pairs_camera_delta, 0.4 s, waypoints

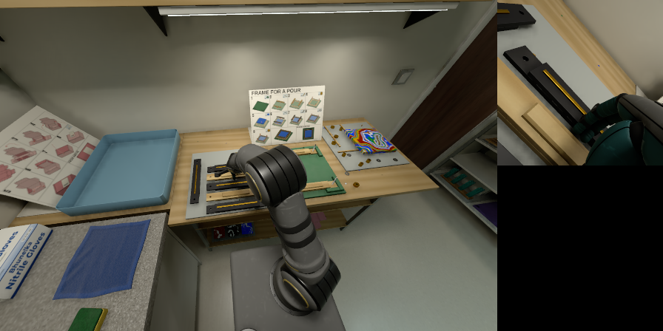R -72 38 799, 0 66 75, -15 -74 65, 43, tips 13 12 105, 17 68 105, 4 67 106. Base. Head -9 49. Camera 654, 0 -66 -75

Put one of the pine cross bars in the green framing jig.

position x=-1 y=+3 z=+3 rotation rx=+0.1 ry=+0.0 rz=+0.0 thumb thumb_x=+0 thumb_y=+0 thumb_z=+0 index index_x=+0 index_y=+1 index_z=+0 middle middle_x=-1 middle_y=+0 middle_z=+0 | base forward=+0 left=+0 turn_left=+0.0 | head pan=+0.0 tilt=-0.1
